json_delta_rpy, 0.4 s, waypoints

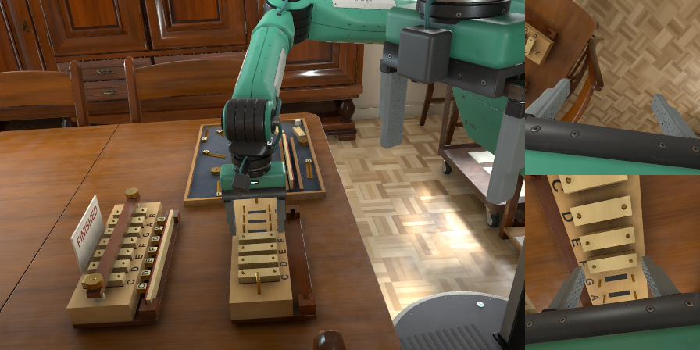R 606 30 84, 0 -1 -100, 99 -14 0, 76. L 484 400 387, 0 -1 -100, -33 94 0, 110. Base. Camera 685 733 576, -12 -87 -48, -98 17 -6

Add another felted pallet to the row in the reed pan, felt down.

{"right": {"position": {"x": -22.4, "y": -60.6, "z": 40.5}, "rotation": {"roll": 0.4, "pitch": -0.1, "yaw": -8.3}}, "left": {"position": {"x": -0.4, "y": 0.0, "z": 0.2}}, "base": {"forward": 0.1, "left": -0.1, "turn_left": 0.0}}
